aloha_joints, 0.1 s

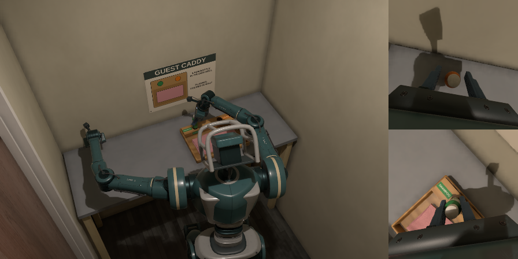R joints 93 -1 -90 45 -76 73 -33, 601 75 92, 9 37 -93, 97 -23 1, 31. L joints 79 76 -81 64 -95 55 5, 538 638 53, 51 15 -85, 27 -96 -1, 56. Torso joints 305. Base. Camera -817 216 1589, 67 -7 -74, -12 -99 -2
[1.381, 1.324, -1.420, 1.120, -1.656, 0.965, 0.085, 0.51, 1.619, -0.022, -1.577, 0.780, -1.331, 1.268, -0.570, 0.28, 0.305, 0.000, 0.000, 0.000]

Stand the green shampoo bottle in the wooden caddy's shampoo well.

[1.372, 1.323, -1.421, 1.119, -1.653, 0.956, 0.085, 0.51, 1.603, -0.018, -1.584, 0.789, -1.339, 1.250, -0.569, 0.24, 0.305, 0.000, 0.000, 0.001]
